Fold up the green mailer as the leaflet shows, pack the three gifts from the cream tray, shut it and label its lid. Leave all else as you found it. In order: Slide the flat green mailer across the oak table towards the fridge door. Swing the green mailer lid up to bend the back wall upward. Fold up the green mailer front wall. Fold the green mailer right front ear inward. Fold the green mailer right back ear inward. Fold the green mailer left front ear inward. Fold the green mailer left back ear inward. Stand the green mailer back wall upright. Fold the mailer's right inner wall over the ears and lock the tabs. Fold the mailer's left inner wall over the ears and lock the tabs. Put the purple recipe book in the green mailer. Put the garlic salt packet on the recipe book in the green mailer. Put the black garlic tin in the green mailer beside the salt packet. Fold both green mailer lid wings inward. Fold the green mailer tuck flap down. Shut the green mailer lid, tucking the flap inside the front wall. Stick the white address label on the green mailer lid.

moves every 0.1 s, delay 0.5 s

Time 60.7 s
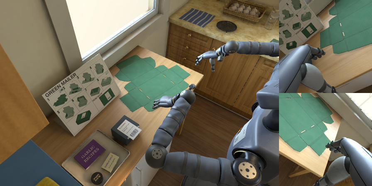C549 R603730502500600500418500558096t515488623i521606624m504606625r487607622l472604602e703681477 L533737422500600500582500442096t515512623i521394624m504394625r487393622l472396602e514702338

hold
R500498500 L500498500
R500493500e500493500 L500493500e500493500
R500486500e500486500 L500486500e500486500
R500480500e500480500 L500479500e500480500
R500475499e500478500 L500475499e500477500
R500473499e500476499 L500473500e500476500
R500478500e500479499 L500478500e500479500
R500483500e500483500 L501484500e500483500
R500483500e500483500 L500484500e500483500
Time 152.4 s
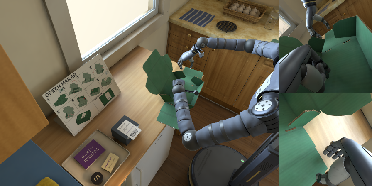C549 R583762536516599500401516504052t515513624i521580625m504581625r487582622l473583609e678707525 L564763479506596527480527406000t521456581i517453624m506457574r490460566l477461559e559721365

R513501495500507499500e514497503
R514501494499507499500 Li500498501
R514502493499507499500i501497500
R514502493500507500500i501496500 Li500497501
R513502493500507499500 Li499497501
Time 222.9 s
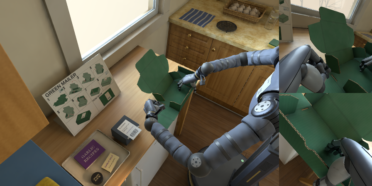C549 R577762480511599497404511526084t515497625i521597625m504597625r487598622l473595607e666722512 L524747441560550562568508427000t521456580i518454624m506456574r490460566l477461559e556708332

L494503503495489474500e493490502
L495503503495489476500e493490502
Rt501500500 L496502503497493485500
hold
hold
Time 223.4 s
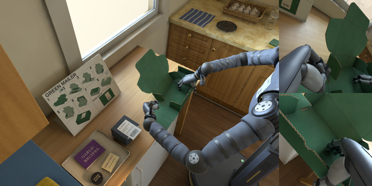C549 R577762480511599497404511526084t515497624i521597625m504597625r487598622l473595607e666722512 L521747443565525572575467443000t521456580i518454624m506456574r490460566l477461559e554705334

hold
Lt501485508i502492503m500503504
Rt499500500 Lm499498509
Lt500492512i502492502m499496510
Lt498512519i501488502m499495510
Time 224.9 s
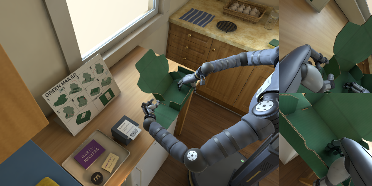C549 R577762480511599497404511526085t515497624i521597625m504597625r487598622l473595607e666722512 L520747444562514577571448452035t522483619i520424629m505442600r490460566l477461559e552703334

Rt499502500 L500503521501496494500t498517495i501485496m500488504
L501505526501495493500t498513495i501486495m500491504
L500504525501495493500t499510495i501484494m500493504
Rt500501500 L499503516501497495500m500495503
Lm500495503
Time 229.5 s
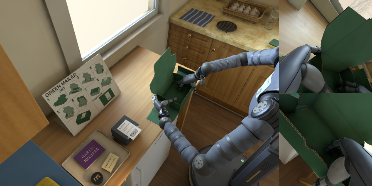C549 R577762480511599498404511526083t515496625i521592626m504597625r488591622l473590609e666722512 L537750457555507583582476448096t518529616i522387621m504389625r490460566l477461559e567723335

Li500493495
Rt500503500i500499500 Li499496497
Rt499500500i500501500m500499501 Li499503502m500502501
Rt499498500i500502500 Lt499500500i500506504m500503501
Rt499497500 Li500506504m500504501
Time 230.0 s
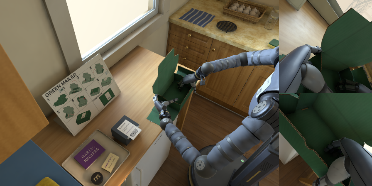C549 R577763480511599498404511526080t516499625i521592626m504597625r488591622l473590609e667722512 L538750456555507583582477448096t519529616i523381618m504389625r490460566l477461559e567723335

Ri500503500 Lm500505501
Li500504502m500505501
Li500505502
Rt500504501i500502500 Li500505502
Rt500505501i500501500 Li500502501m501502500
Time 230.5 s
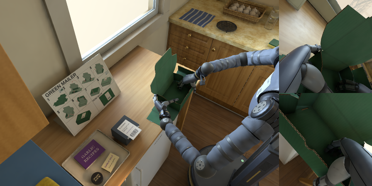C549 R577763480511599498404511526081t515498625i521591626m504597625r488591622l473590609e666722512 L538750457555507583582477448096t518531614i522380618m504388625r490460566l477461559e567723335

Rt500506501 Lm501500500
Rt500507501i500499500m500498501 Li500502501m501498500
L499502501500500501500i500501501m500497499
Rt500504501i500500499 L500503501502500503500m499497499
Rt499501500i500501499m500499500 L501504501504501505500m499499500
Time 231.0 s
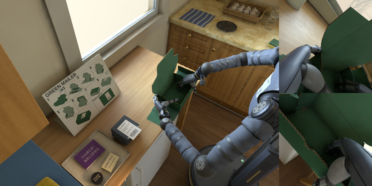C549 R577762480511599497404511526083t515496625i521591626m504597625r488591622l473590609e666722512 L538750457555507583582477448096t517531614i522386620m504390625r490460566l477461559e567723335

Rt499500500 L502505501504501507500i500498499
Rt499500500i500502500 L503505501504500507500i500497498m500501500
Rt500499500i500502500m500500501 L502506501505500507500i500495497m500501500
Ri500503500 L501506501505500507500
L500506501504500507500i499501501
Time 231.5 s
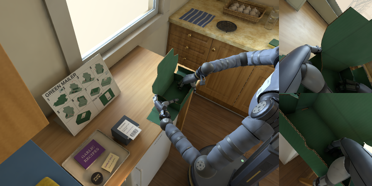C549 R577762480511599498404511526080t516499625i521591626m504597625r488591622l473590609e667722512 L538750456555507584583481448096t517531614i522385620m504387624r490460566l477461559e570726336

Rt499500500 L499508500504500506500t496501499i500507504
L500509500504500507500t492501499
L501510500503500506500t487501499i501509504
L501509501502500504500t481500499i501508504
Lt476500499i502505503
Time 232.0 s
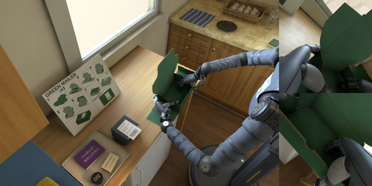C549 R577763480511599497404511526083t516496625i521592626m504597624r488591622l473591609e666722512 L539752456554507584584496446096t522531614i522379617m504388624r490460566l477461559e577732339

Lt474500498
Ri500503500
hold
hold
R500507502
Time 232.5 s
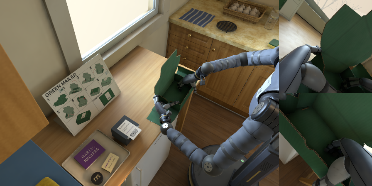C549 R577763480511599497404511526084t515495625i521592626m504597624r488591622l473591609e666722512 L539753456553506584584504446096t531531614i522387621m504388625r490460566l477461559e580735342

Ri500502500 L499508502
Rt500502501
R500506502i500501500 L499509503
R501499501t500504501m500499501
R503490500t500508501i500498500m500497501
R503472499500500501500t500513501i500495500m500495500 L499508501
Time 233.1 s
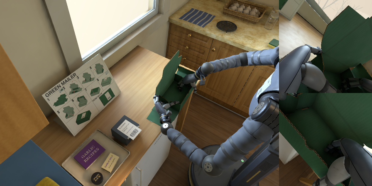C549 R577763480511599497404511526084t515495625i521592626m504598625r488591622l473591608e666722512 L539753456553506585585503447096t529531613i524388622m504388625r490460566l477461559e580735341

R503458497501500504500t500515501i500494501m500496500r500506500l499506497
R504452496501499505500t500494499i500506500m500501500e495486510 Lt480496503i498492496
R504452496501499505500i500508499e494484511 Lt477494503i496492496
R503462497501499504500t500488498 Lt474494503i495492496
R500481499 Lt470492502i496493495
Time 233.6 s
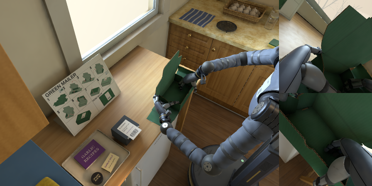C549 R578757480511599497404512526075t515503626i521591626m504596625r488591622l473591608e666720513 L538753457553506584584502446096t530534611i524390623m504388625r490460566l477461559e579735342

Lt468493501i499493495
Lt469494500i503493496
Lt469494499i507493496
R498501501 L498502501500500500500
hold
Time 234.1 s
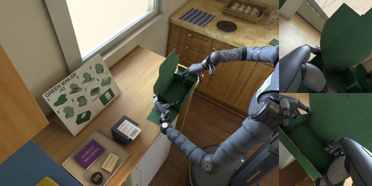C549 R580736478503600500403503525084t515497625i521597625m504596625r487597622l473594607e664714517 L538753457554506584584503446096t529530614i519381618m504388625r490460566l477461559e579735342

Lt485500500
L498505500t491499500
Lt494498501
L499505500t493500499
L499508500503500505500t494498500
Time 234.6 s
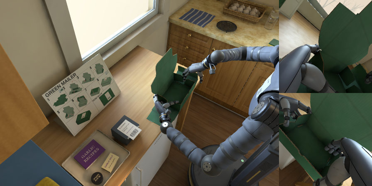C549 R580736478503600499403503525084t515497624i521597625m504596625r487597622l473594607e664714517 L538751457554506584584499446096t520529615i523374613m504388625r490460566l477461559e578733340

L500510499504500507500
L501511499504500507500t487499501
L500511500503500506500
L500511500t480503499
Lt473502499i501501501
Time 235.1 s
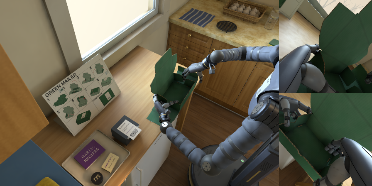C549 R580736478503600499403503525084t515497624i521597625m504596625r487597622l473594607e664714517 L538752457554506584584501446096t528530614i524373613m504388625r490460566l477461559e579734342

Lt468501499i501503502
Lt468499500i501504503
Lt479500501i497510506m500504501
Lt472499500i495513507
Li494512506
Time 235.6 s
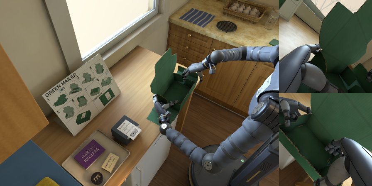C549 R580736478503600499403503525084t515497624i521597625m504596625r487597622l473594607e664714517 L538754457554505584584506446096t537528615i525373613m504388625r490460566l477461559e581736344

Lm500501500
Lt472500500
hold
Lt472500499
hold
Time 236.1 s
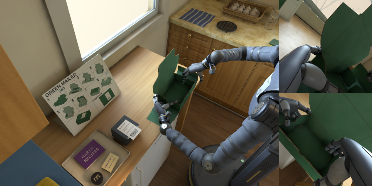C549 R580736478503600499403503525084t515497624i521597625m504596625r487597622l473594607e664714517 L538753457554505584584506446096t536527615i521387621m504392625r490460566l477461559e581736344

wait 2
Lt494504499i501489495
Lt490503500i502491495
Lt485503500
Lt481502501i502493496
Lt481501501i501493496
Li500493496
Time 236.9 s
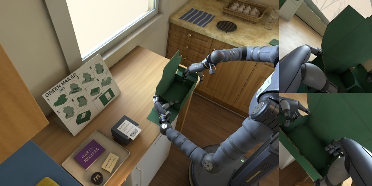C549 R580736478503600499403503525084t515497624i521597625m504596625r487597622l473594607e664714517 L538753457554505584584506446096t534528614i519390622m504392625r490460566l477461559e581736344

Lt482501501i498493495
hold
Lt471503500i499504502
Lt470501501i501506504m500501500
Li501509505m501502500
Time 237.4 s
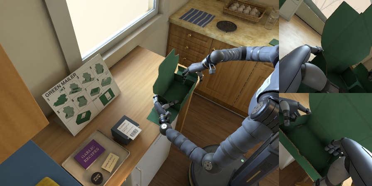C549 R580736478503600499403503525084t515497624i521597625m504596625r487597622l473594607e664714517 L538754457554506584584507446096t541527614i521379617m504392625r490460566l477461559e581736344

Lt471500501i502507504m500501500
R497498503500498501500t500504500i500495500m500496500r500496500l500495502 Lt470500500i503505503
R488484512500490504500t500512500i500487500m500488500r500488500l500494502 L500510500i503501501m500499500
R480470522501481506500i500487500 L500511500
R485469529500475507500t500511500i500494500m500489500r500489500l500496500
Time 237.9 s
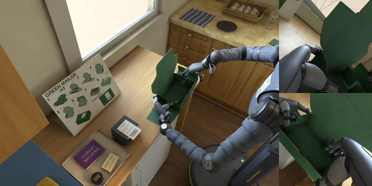C549 R580736478503600499403503525084t515497624i521597625m504596625r487597622l473594607e664714517 L538754457554506584584507446096t538528614i519381618m504392625r490460566l477461559e581736344

R495477531499472508500t500504500i500495500m500495500r500495500l500496500
R505485533498472508500t500503500m500496500r500496500l500496500 Lt474503500i498496497
R511490534498472508500t500502500i500498500m500499500 Lt470501500i496492495
R515497536497473511500t500512499i500494500m500496499 Lt465499499i494490493
R516503539495476515500t500502500i500498500m500499500 L501511500t465498499i494491493
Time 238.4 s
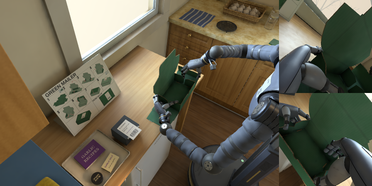C549 R575728484497600500400497506062t515507624i521585625m504586626r488586622l473588609e666708522 L538754457554505584584506446096t537528614i522384620m504392625r490460566l477461559e581736344

R517511542493481519500i501500500 Li497494495
R517517543492485523500i500502500m500502500 Lt465498499i501500500m500501500
R515524542491489525500 Lt464499498i503503502m501503501
R511529536490491525500 Li504504503m501504501
R502535518490493521500 Li505505503m502505501
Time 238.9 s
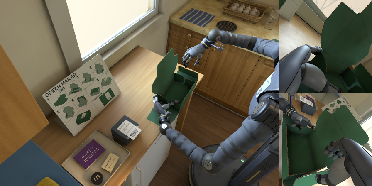C549 R579721501481598491412479458048t515516624i521579625m504580625r488581622l473583609e685703528 L538754457554505584584506446096t536528615i518377615m504391625r490460566l477461559e581736344

R492538500490496517500 Li506504503m501503500
R485538488491498513500
R485534485493499510500 Lt471501499i498496498m499497499
R490522490496499506500 Lt469499500i494493495m498494499
Lt467498499i491491494m497492499
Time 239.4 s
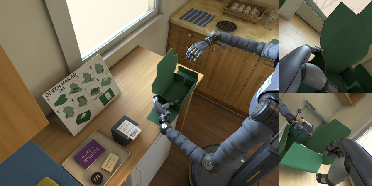C549 R587731521447579469440439448052t515513624i521580625m504581625r488581622l473583609e695716519 L538753457554505584584505446096t534528615i519380617m504393626r490460566l477461559e580736344

Lt462497499i497497498m498494499
Li502504503m499498500
R498501501 Lt461498498i507507505m501503501
Lt461498497i509510506m502505501
Li509510506
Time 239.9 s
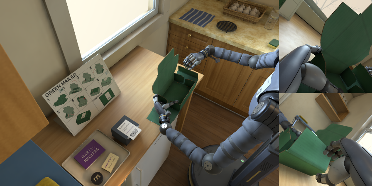C549 R581746516434562458455423455052t515513624i521580625m504581625r488581622l473583609e688727510 L538754457554505584584505446096t536527616i519378616m504390625r490460566l477461559e580736344

Lt461497497i506509504
Lt461497497i500508504
Lt460497497i494504502m500501500
hold
hold
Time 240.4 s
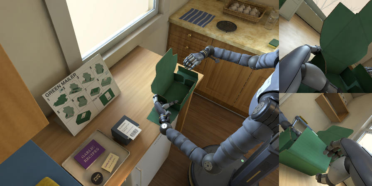C549 R581746516434563459455423454052t515513624i521580625m504581625r488581622l473583609e688727510 L538753457554505584584505446096t533527616i523382618m503390625r490460566l477461559e580736343

hold
R493504494
R488505487
R486503484500498499500
R486500484501496498500
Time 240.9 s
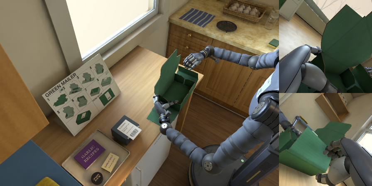C549 R581746516434563459455423454052t515513624i521580625m504581625r488581622l473583609e688727510 L538753457554505584584505446096t531527616i521387621m504392625r490460566l477461559e580736343

R485499484502496498500
R485499484504497497500
R485500483506497496500i501501500e493495505
R485501483508497494500e493492508
R485501484513497489500
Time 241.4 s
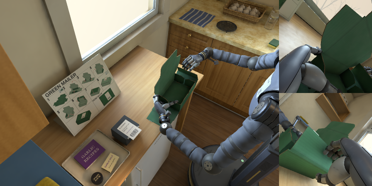C549 R578746510435563458456423453052t515513624i521580625m504581625r488581622l473583609e685729508 L538753457554505584584505446096t531527616i521388621m504392625r490460566l477461559e580736343

R485502484518496485500
R487502488521496484500
R490503492520496485500
R494502497513497490500
hold
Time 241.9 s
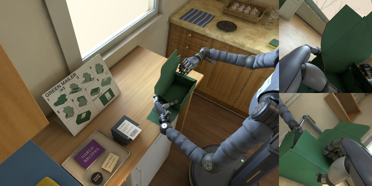C549 R571746501444573461453433443053t515513624i521581625m504581625r488581622l473583609e680725512 L538753457554505584584505446096t531527616i521388621m504392625r490460566l477461559e580736343

hold
Ri499499501
hold
hold
R497503501i500499500
